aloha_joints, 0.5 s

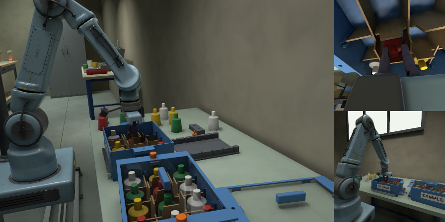R joints 5 14 -5 133 -8 38 -22, 401 -62 82, 0 -1 -100, 0 -100 1, 23. Torso joints 451. Base. Camera 253 -996 401, 27 93 -25, 95 -29 -4
[0.095, 0.251, -0.093, 2.318, -0.136, 0.660, -0.385, 0.32, 0.451, 0.000, 0.000, 0.000]

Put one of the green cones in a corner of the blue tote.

[0.017, 0.190, -0.071, 2.151, -0.235, 0.927, -0.341, 0.42, 0.451, 0.000, 0.000, 0.000]
